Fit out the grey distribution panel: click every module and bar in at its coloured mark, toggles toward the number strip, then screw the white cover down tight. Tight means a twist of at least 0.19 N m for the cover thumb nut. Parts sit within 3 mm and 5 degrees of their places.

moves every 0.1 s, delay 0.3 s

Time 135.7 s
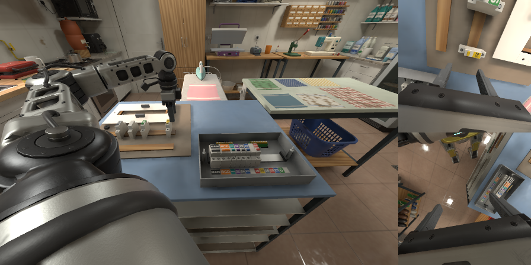C539 R550500261500600500432500574110e570467196 L466582376500600500494500600057e413533326 E548539

L500501500
hold
hold
hold
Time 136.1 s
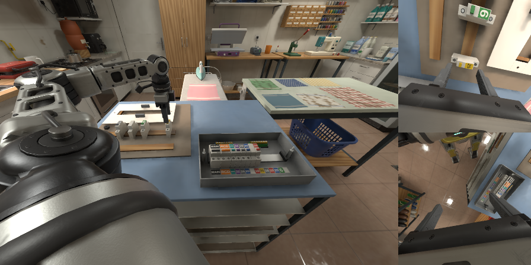C539 R550500261500600500432500574110e570467196 L462584377500600500494500600057e412532325 E548539

L501516501
L502530501500499500500
L501525500
L500512500
L500505500
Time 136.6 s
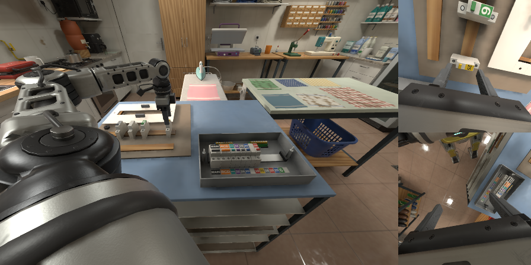C539 R550500261500600500432500574110e570467196 L462591377500600500493500600057e412533325 E548539

hold
hold
L500499500500500500477
hold
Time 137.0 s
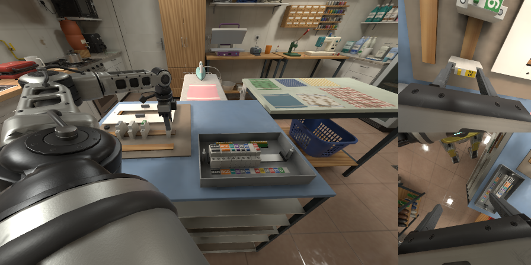C539 R550500261500600500432500574110e570467196 L462594378500600500493500600057e412533326 E548539

hold
hold
hold
hold
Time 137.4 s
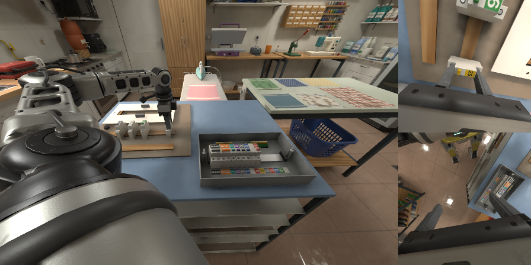C539 R550500261500600500432500574110e570467196 L462594377500600500493500600043e412533326 E548539

L500480500
L500459500
L500452500
L503455499
L520466491
L538479483
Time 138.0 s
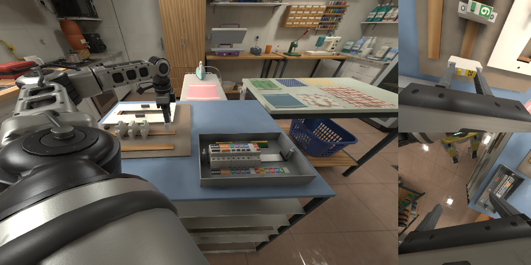C539 R550500261500600500432500574110e570467196 L462580378500600501493499600043e412532326 E548539

L547487480
Re501500500 L549492479499501500500e526502518
L549495478
L549496478
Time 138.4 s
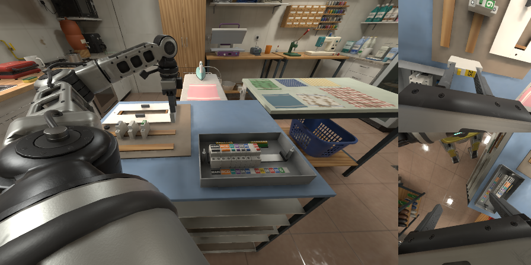C539 R550500261500600500432500574110e570467196 L476569372500600501493499600043e420534332 E548539

L549498478
L549498479
L549499479
L549500479e540499512
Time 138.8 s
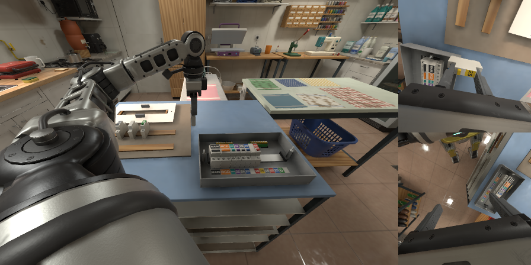C539 R550501261500600500432500574110e571468196 L498567362500600500494500600043e434535340 E548539

L549501479500501500500e542497509
Re500500501 L549502478e542492506
L549503478e543493503
Re501498499 L548503479e544497500
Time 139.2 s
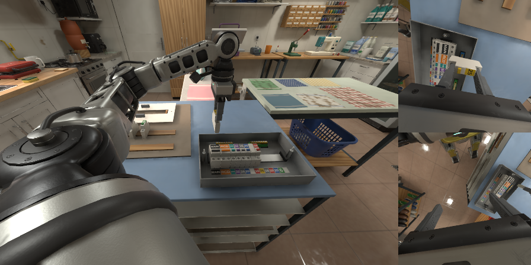C539 R550501261500600500432500574110e571468196 L520567353499600500494500600043e453535345 E548539

L548506479e544500497
Re498503500 L547508480e544501494
L541511482500501499500e539502492
L533512485
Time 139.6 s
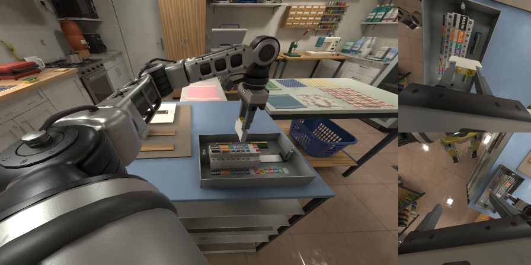C539 R550502261500600500432500574110e571468195 L545571342499600500494500600043e473534345 E548539

L519510491
L508509497
L502505500
hold
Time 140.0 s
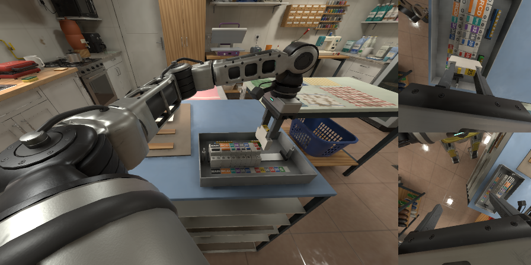C539 R550499261500600500432500574110e570467196 L557573337500600500495500600043e486533342 E548539

hold
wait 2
L499519500
L499537500
L498536500500500501500
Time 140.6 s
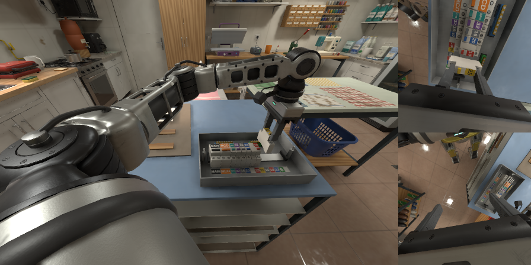C539 R550500261500600500432500574110e570467196 L557575337500600500495500600043e487534342 E548539

L498525500
L499517499
L500512499
L500511500
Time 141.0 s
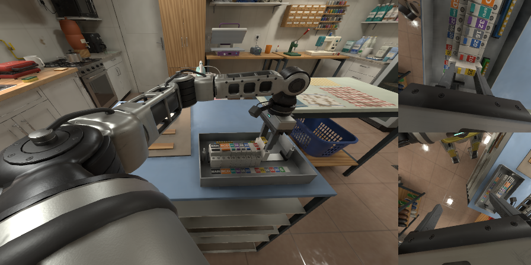C539 R550500261500600500432500574110e570467196 L557589337499600500495500600043e485540342 E548539

L500512500
L500517500
L500522500500500500500
L500522500
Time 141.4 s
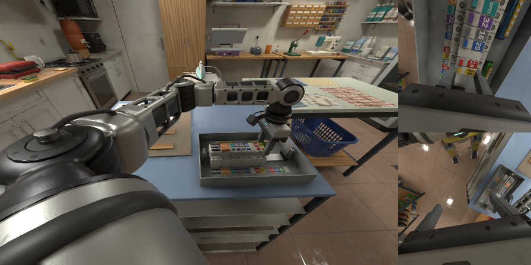C539 R550500261500600500432500574110e570467196 L557592337500600500495500600043e485542343 E548539

L500520500
L500510500e499500500
L500500500
L500498500
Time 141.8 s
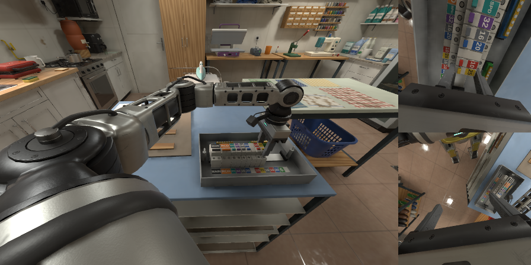C539 R550500261500600500432500574110e571467196 L557592338500600500495500600043e486543343 E548539

hold
hold
hold
L500498500500500501511
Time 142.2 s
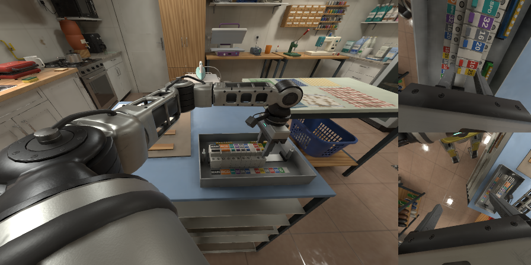C539 R550500261500600500432500574110e570467196 L557593337500600500495500600043e485543342 E548539

hold
L500497500
L500485500
L496473501
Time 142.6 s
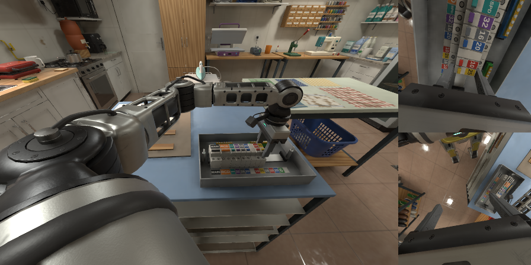C539 R550500261500600500432500574110e570467196 L557593337500600500495500600054e485542342 E548539

L478475505
L459483510
L449490513
L447493513
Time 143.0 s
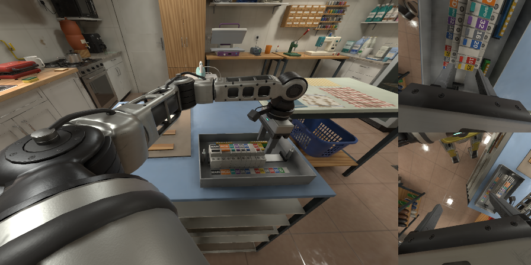C539 R550501261500600500432500574110e570467196 L555585337500600500495500600054e482539344 E548539

L447495513e447495501
Re500500500 L448496514
L448497514
L448498513499500500503
